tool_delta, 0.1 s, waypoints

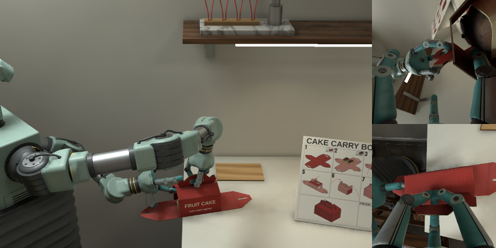R 33 1000 1392, -17 98 8, 88 19 -44, 0, tips 0 -9 146, 6 -2 144, -6 6 146. L -25 964 1392, 97 -23 11, 21 97 12, 142, tips 0 84 146, 71 -41 146, -72 -41 146. Base. Camera 1102, 0 48 88, 100 0 0

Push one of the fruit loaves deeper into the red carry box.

R500500501499500499539t500529479i467486470m533478467 L501498502499500499499t500501499i500500500m501500500 B500500500
